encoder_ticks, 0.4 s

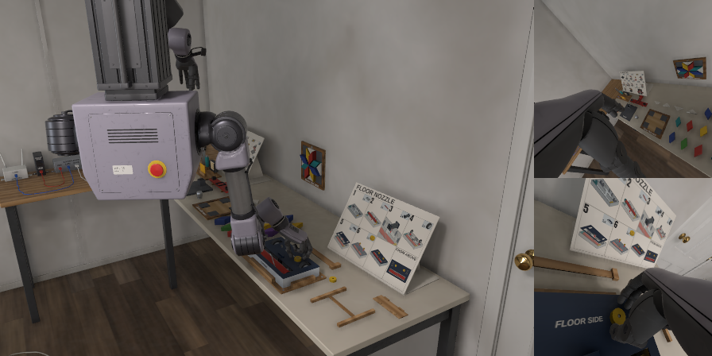R joints -1 7 82 -31 -86 99, 374 -430 73, 0 -2 -100, -10 -99 2, 34, tips 15 22 124, 23 72 125, 5 71 125, -11 40 66, -27 38 60. L joints 81 -21 66 164 111 -171, 643 -31 668, 0 0 -100, -100 0 0, 96, tips 15 12 123, 26 -105 124, 5 -106 125, -16 -106 122, -40 -102 103. Torso joints 785. Base. Camera -1198 -352 967, 94 2 -35, 1 -100 -2
2035,2125,2986,1695,1070,3177,34,15,22,124,23,72,125,5,71,125,-11,40,66,-27,38,60,2966,1810,2802,3913,3312,101,96,15,12,123,26,-105,124,5,-106,125,-16,-106,122,-40,-102,103,785,0,0,2048

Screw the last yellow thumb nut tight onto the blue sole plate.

1912,2225,3123,1785,1192,3000,37,15,21,124,23,72,125,5,73,125,-11,41,66,-27,38,60,2966,1810,2802,3913,3312,101,96,15,12,123,26,-105,124,5,-106,125,-16,-106,122,-40,-102,103,785,0,0,2048
